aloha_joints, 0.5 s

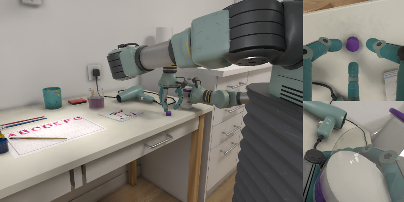R joints 60 -10 -80 41 -111 -15 -93, 684 260 71, 63 78 -1, 78 -63 0, 0, tips 0 -6 141, 5 2 141, -4 3 140. L joints 69 49 -67 94 -144 121 155, 519 319 39, 0 0 -100, -91 42 0, 41, tips 0 30 145, 24 -14 145, -24 -14 145. Torso joints 241. Camera -363 404 309, 96 -1 -27, -1 -100 1
[1.211, 0.860, -1.165, 1.635, -2.521, 2.114, 2.700, 0.29, 0.000, 0.030, 0.145, 0.024, -0.014, 0.145, -0.024, -0.014, 0.145, 1.039, -0.183, -1.396, 0.716, -1.945, -0.254, -1.619, 0.00, 0.000, -0.006, 0.141, 0.005, 0.002, 0.141, -0.004, 0.003, 0.140, 0.241]

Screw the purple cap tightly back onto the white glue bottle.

[1.244, 0.864, -1.172, 1.640, -2.515, 2.145, 2.688, 0.38, 0.000, 0.036, 0.147, 0.030, -0.017, 0.147, -0.030, -0.018, 0.147, 1.034, -0.183, -1.402, 0.709, -1.947, -0.274, -1.606, 0.33, 0.000, 0.023, 0.118, -0.032, -0.017, 0.099, 0.030, -0.019, 0.100, 0.241]
